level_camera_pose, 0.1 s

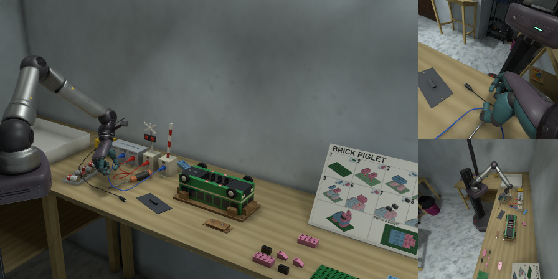R -383 861 1769, 35 92 -16, -47 3 -88, 15, tips 18 26 106, 17 68 107, 6 43 74, -10 40 66, -22 39 60. Base. Camera 943, 0 37 93, 100 0 0
R404715692535592484453503412015t500500500i500500500m500500500r500500500l500500500 B500500500

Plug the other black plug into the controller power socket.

R411720679530592473430501428015i499500500l500500499
